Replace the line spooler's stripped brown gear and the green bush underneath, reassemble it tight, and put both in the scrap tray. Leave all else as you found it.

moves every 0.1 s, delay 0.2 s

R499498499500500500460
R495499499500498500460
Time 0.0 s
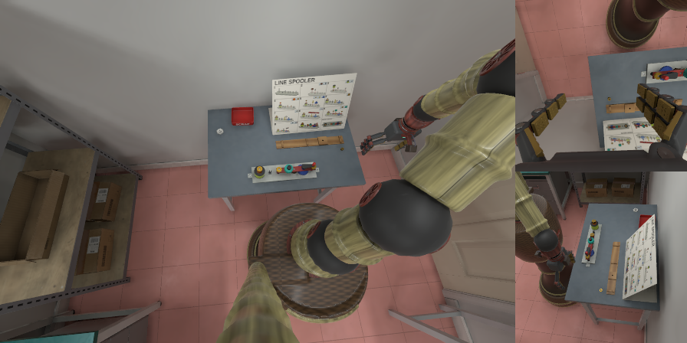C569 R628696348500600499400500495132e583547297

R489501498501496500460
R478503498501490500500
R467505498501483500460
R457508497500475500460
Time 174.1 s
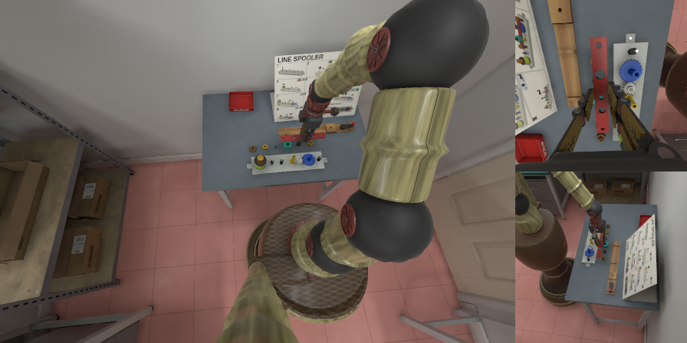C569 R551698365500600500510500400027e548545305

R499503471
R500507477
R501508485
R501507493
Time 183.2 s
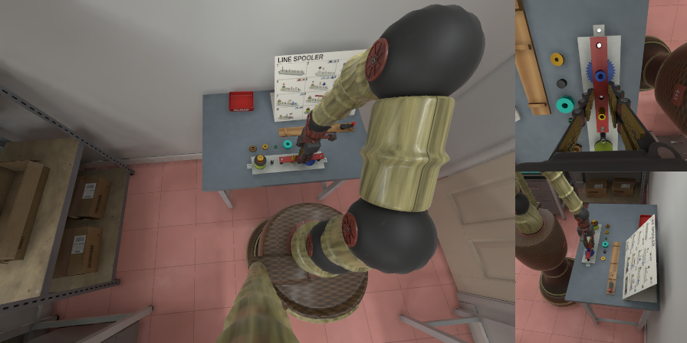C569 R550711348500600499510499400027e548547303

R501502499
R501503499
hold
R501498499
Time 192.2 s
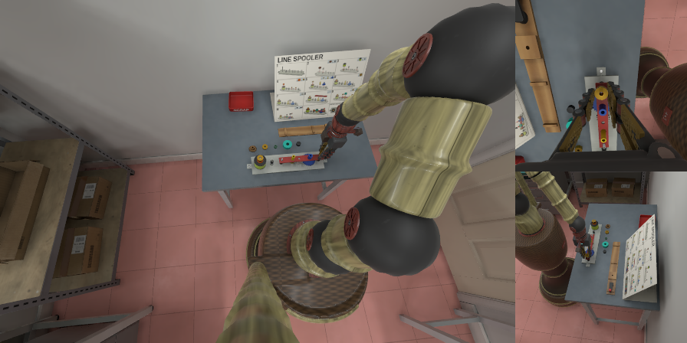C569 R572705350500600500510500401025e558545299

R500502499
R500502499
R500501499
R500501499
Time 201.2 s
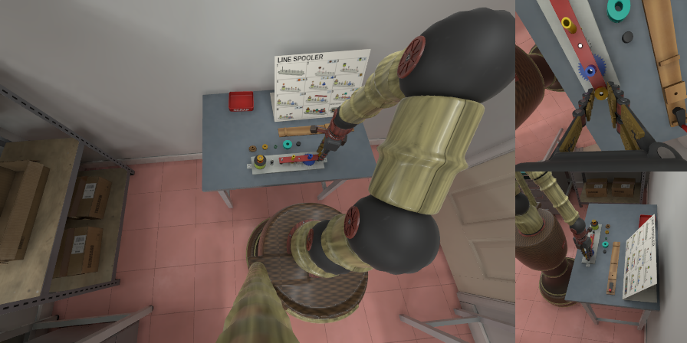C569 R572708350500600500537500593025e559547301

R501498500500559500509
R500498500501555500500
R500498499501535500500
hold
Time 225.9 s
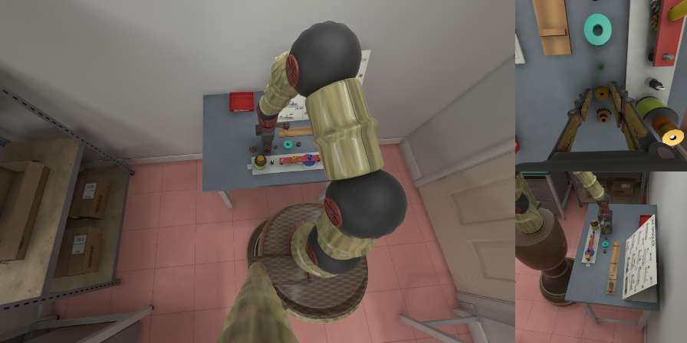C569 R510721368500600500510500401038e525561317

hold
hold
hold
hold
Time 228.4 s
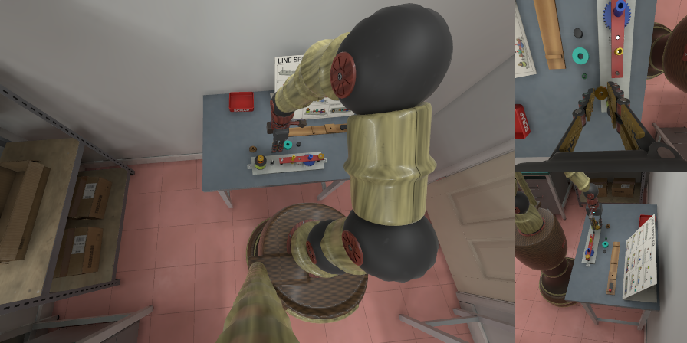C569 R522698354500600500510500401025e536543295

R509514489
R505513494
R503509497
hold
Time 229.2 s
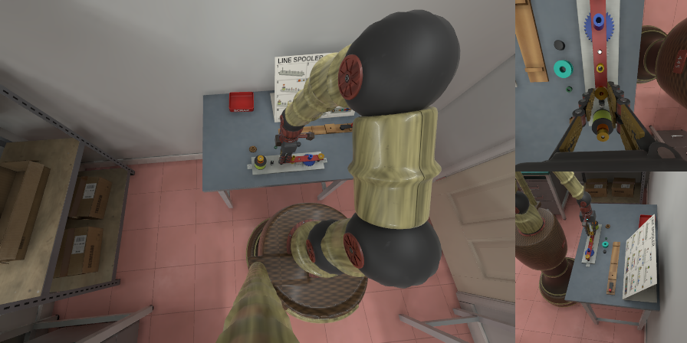C569 R529705346500600500510500401025e538545296

R501500499
R501502499
R501502499
R501501500
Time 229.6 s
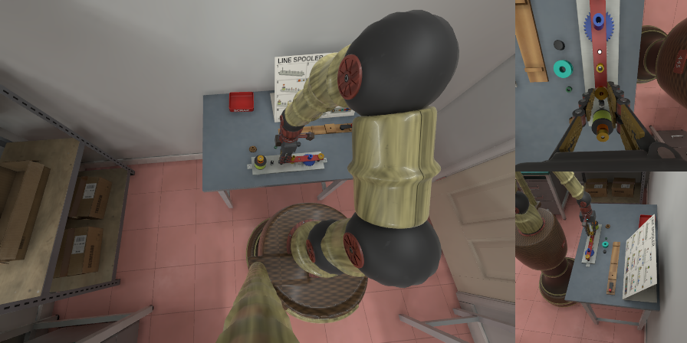C569 R529706346500600499510499401025e538545297

R501501499
R501502499
R500503499
R500503499
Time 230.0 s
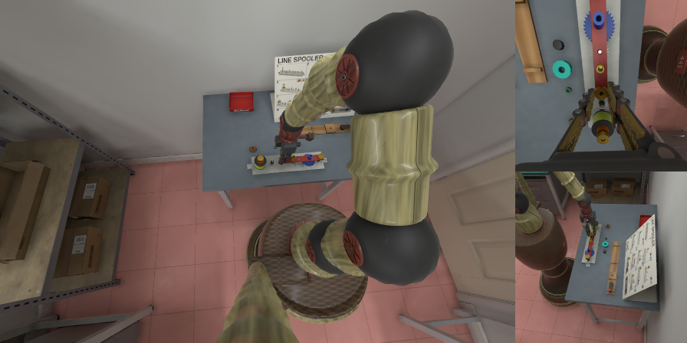C569 R529707346500600500510499401025e538546298

R501502499
R501498499
hold
hold
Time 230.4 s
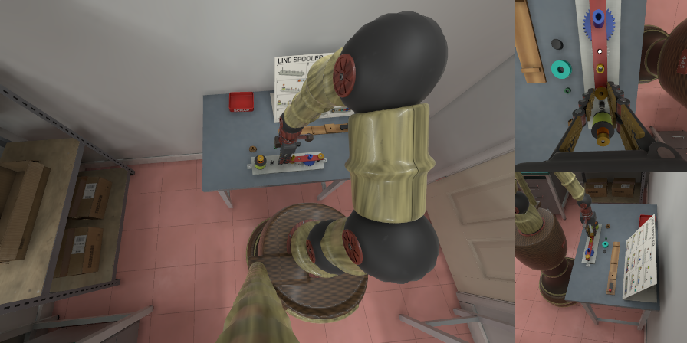C569 R528708347500600500510500401025e537546299

hold
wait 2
R501499499500524500500
R500500499500548500500
R500500499500557500500
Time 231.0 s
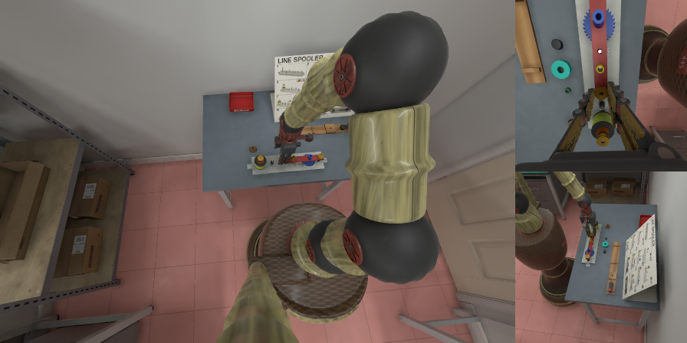C569 R528708346500600500506500400025e537546299

R500500499500558501500
R500500500500559501500
R500500500500559500500
R500500500500558500500
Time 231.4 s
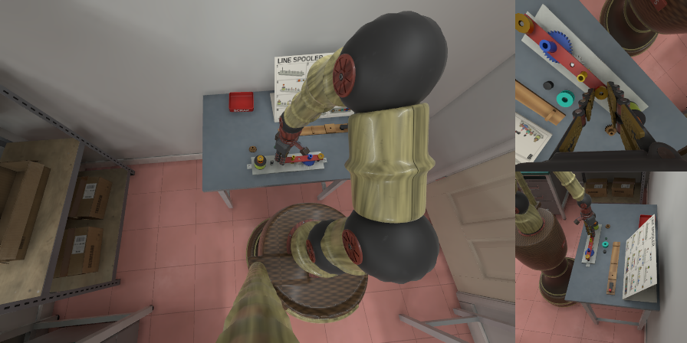C569 R528708346500600500429500430025e537546299

R500500500501558501500
R500500500501558501500
R500500500500558501500
R500500500500559501500
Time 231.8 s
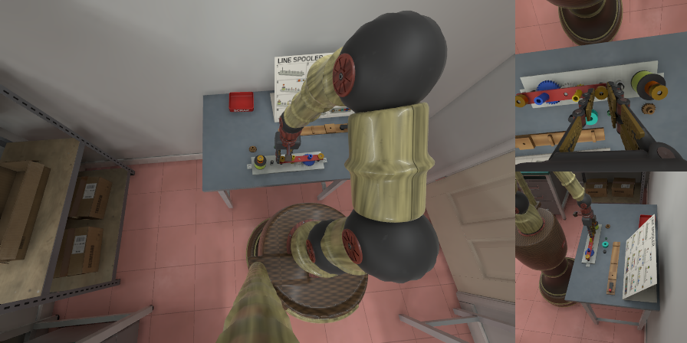C569 R528708346500600500400500509025e537546299

R500500500501559500500
R500500500501558500500
R500500500501558501500
R500500500500558501500
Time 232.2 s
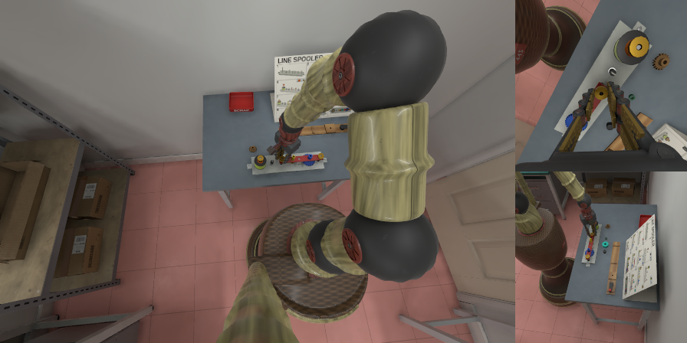C569 R528708346501600500443501582025e537546300

R500500500500558501500
R500500500501559500500
R501500500501559500510
R501500500501558501509
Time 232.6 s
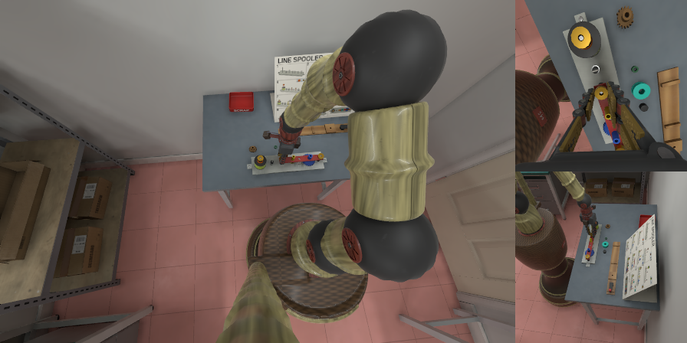C569 R528709346500600499526501597025e537546300

R501500500501554501500
R501500500500533500500
R501499500500507500500
R501498500501476500500
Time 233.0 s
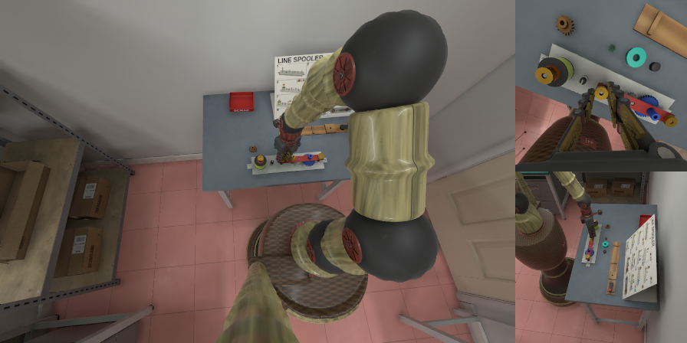C569 R528709347500600500588500548028e537546300

R501497499501453500500
R501497498500443500500
R501498499500442500500
R501499500500442500500
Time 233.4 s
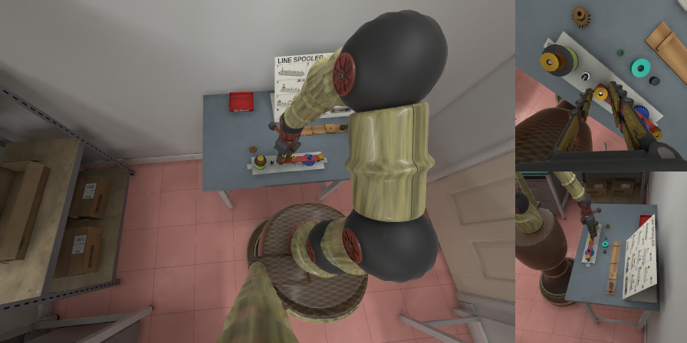C569 R528709346500600500559500580035e537546299

R501499499500441500500
R501498499500441500500
R501498499500442500500
R501498499500442500500
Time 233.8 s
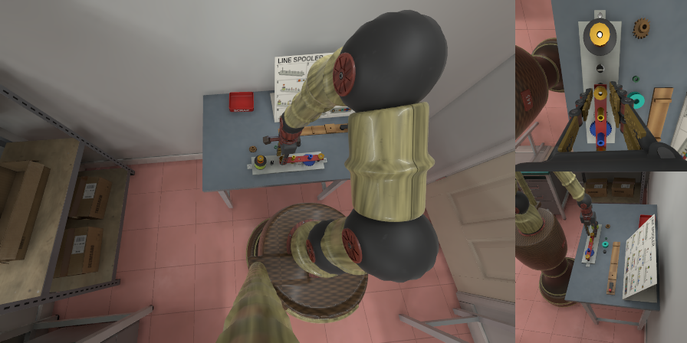C569 R528709346500600500476500597035e537546299

R501499499500441500500
R501499499500441500500
R501499499500442500500
R501499499501442500500
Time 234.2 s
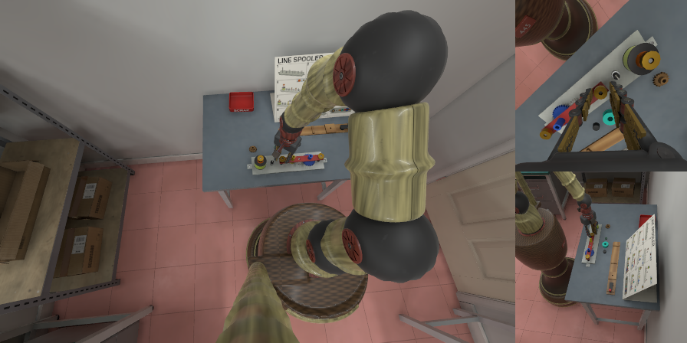C569 R528709347500600500410500543035e537546299

R501498499501441500500
R501498499500441500500
R501499499500442500500
R501499499500442500500
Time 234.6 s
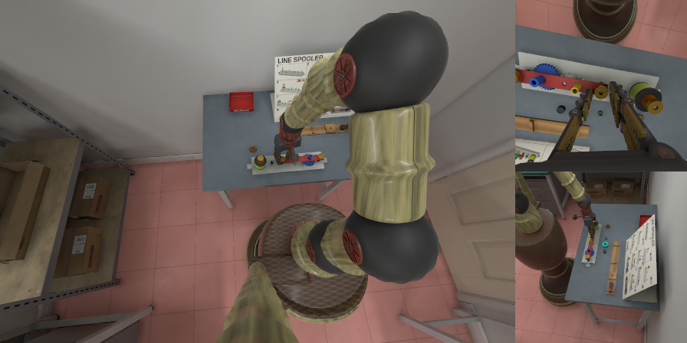C569 R528708346500600500409500458035e537546299

R501499499500441500500
R501498499501441500500
R501498499501442500500
R501498499500442499500
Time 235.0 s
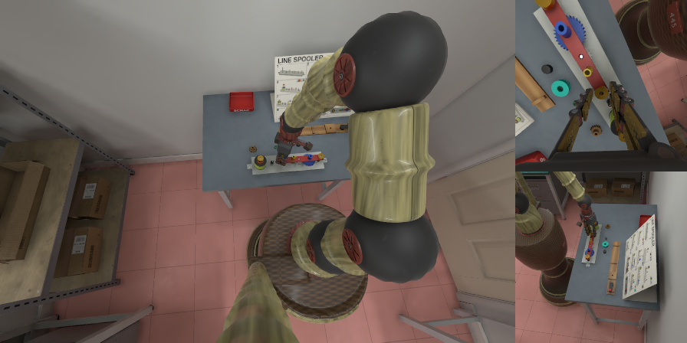C569 R528709346500600499474499403035e537546299

R500499499500441499500
R500499499500441500500
R501499499500442500484
R502499499500442500500
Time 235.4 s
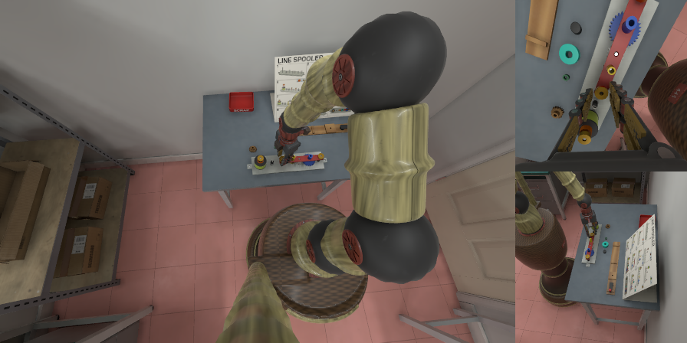C569 R528709346501600500558499418035e537546299

R501498499500446500500
R501498499500467501500
R501498499500493501500
R501499499501524500500
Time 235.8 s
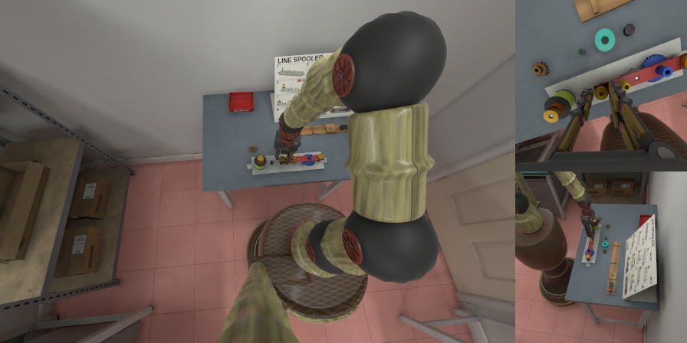C569 R528708346501600500599499485028e537546299

R501499499500547500500
R501499499500557500500
R500499499500559500490
R500499499500559500500
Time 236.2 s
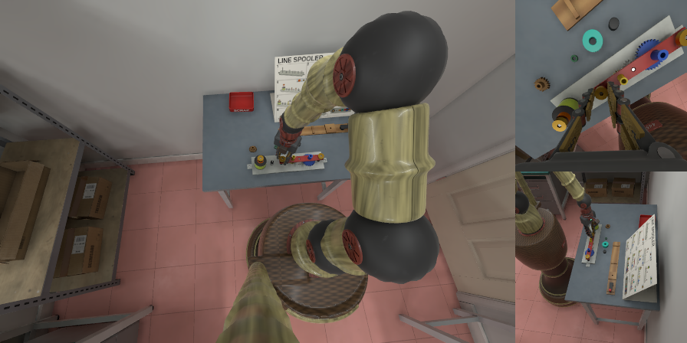C569 R528708346500600500583500445026e537546299

R500499499500559501500
R500499499500558501500
R500499500500558501500
R500499500500559501500
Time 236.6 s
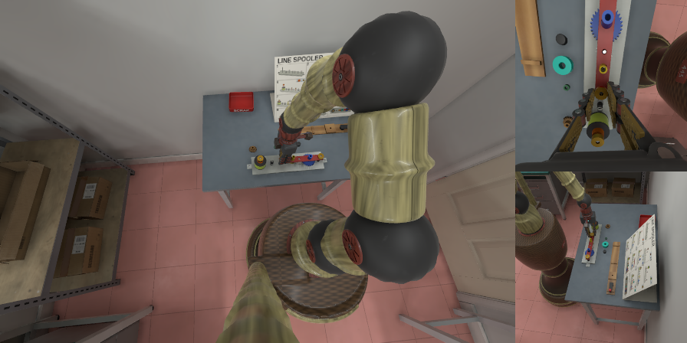C569 R528709346501600500510500401026e537546299

R500499500500559501500
R500499500500558501500
R500499500500558501500
R500499500501559501500
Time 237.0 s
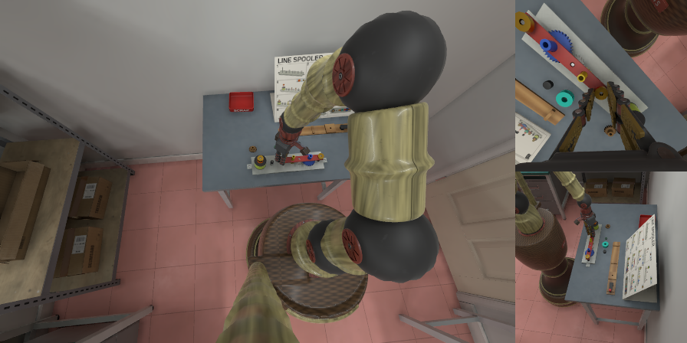C569 R528709346500600499430500428025e537547299

R500499500501559501500
R500499500500559501500
R500499501500559501500
R500499501500559501500
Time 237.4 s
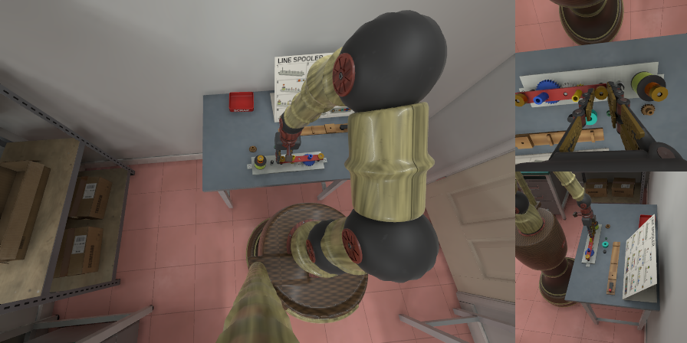C569 R528709346500600500400500508025e537546299

R500499501501558500500
R500499500501558500500
R501499500501559501500
R501499500501559501500
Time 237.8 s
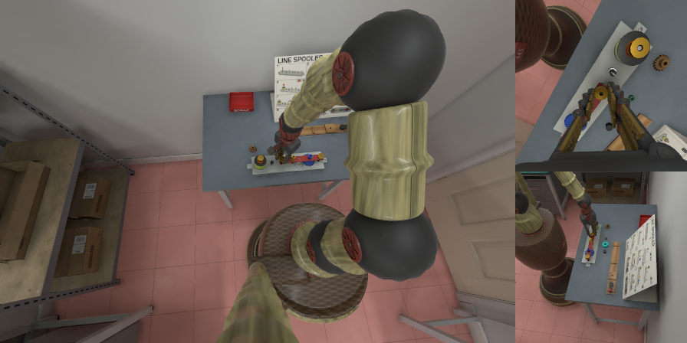C569 R528709346501600500442501581025e537546300

R501499500500559500500
R501499500500558500500
R501499500501558500510
R501499500501559500509
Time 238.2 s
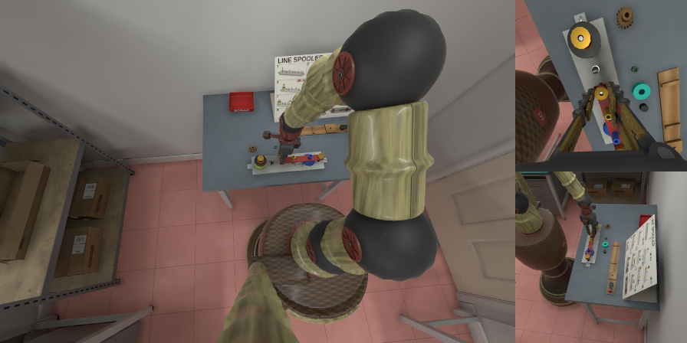C569 R528709346500600499526501597025e537546300

R501499500500555500500
R501499500500534500500
R501499500501512500500
hold
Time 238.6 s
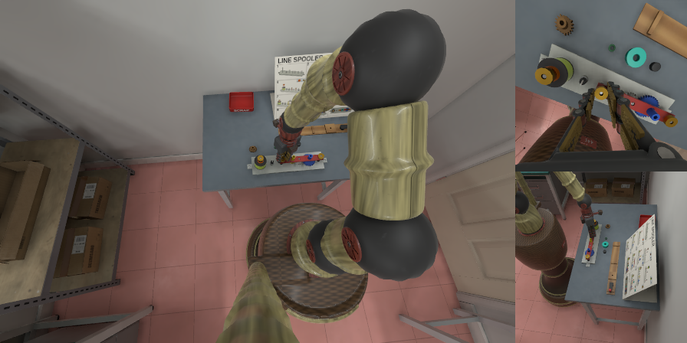C569 R528709347500600499588500548026e537546300

R501498498500500500500
hold
hold
hold
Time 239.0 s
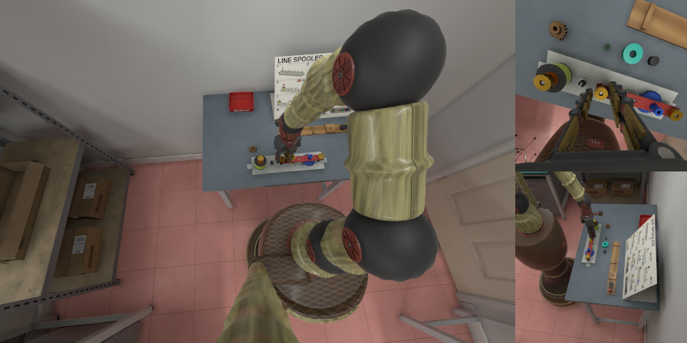C569 R528709346500600500590500544035e537546300

R501499499500475500500
R501499499500451500500
R501498499500442500500
R501498499500442500500
R501498499500441500500
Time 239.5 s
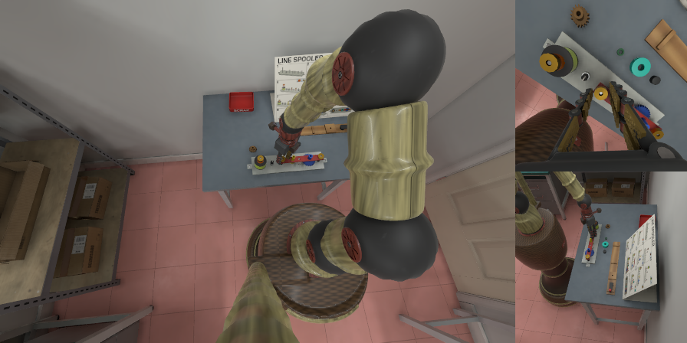C569 R528709346500600500561500579035e537546300

R501499499500441500500
R501499499500441500500
R501499499500442500500
R501498499500442500500
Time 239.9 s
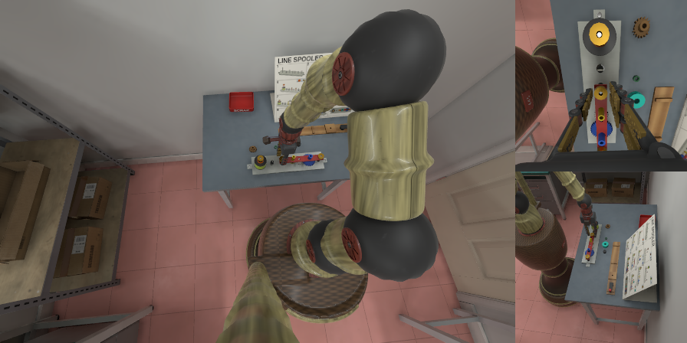C569 R528709346500600500477500597035e537546300

R501498499500441500500
R501498500500441500500
R501499500500441500500
R501499499500441500500
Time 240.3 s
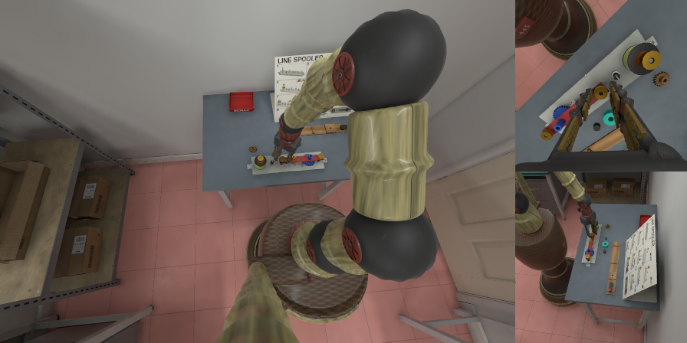C569 R528709346500600500410500544035e537546299

R501499499500442500500
R501498499500442500500
R501498499500441500500
R501499499500441500500
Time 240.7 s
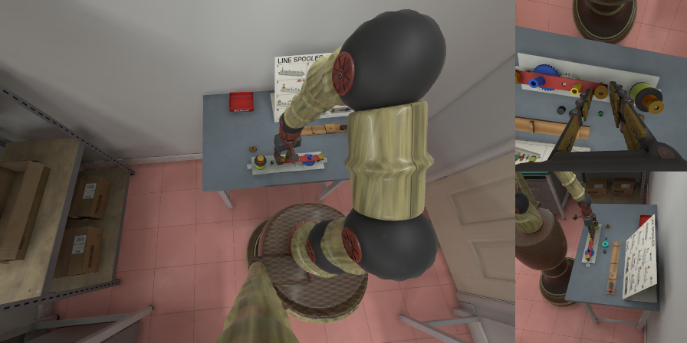C569 R528709346500600500408500460035e537546300

R501499499500441500500
R501498499500441500500
R501498499501442500500
R501499499501442500500
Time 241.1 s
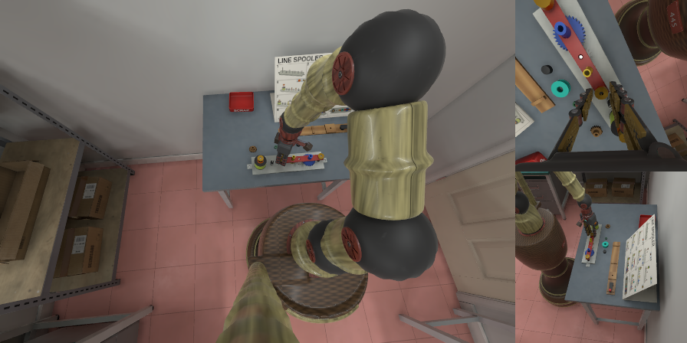C569 R528709346500600499473499404035e537547300

R501499499500441500500
R500498500500441500500
R500498499500441500484
R501499499500441500500
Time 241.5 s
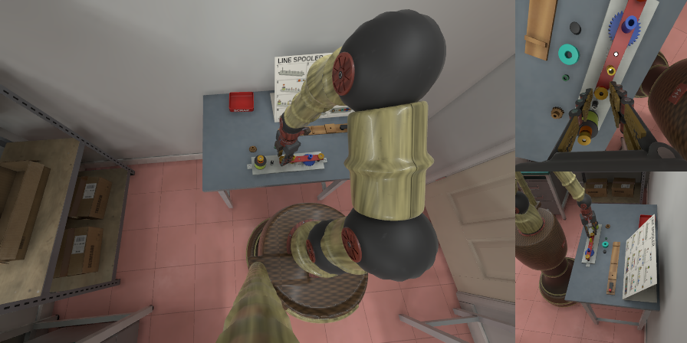C569 R528709347500600500557500418035e537546300

R501499499501446500500
R501498499501467500500
R501498499500493500500
R501499499500524500500
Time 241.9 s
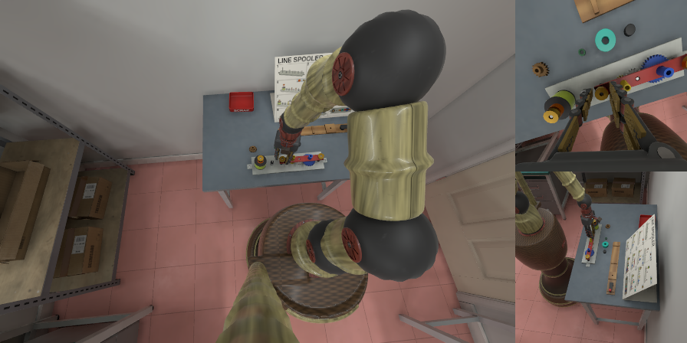C569 R528709346500600500599500485034e537546299

R501499500500547500500
R501499500500557501500
R501499500500559501500
R500499500500559500490
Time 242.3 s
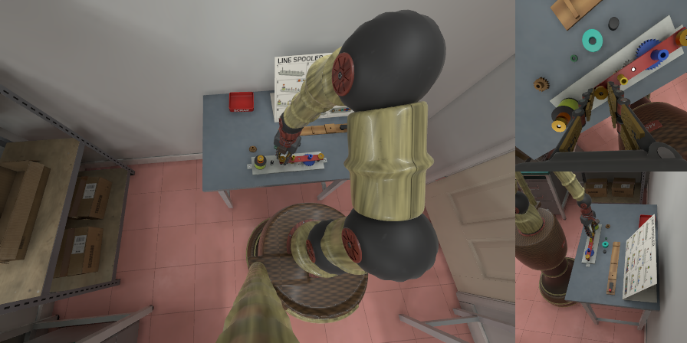C569 R528709346500600500584499445026e537546300

R500499500500559500500
R500499500500559501500
R500499500500558501500
R500499500500558500500
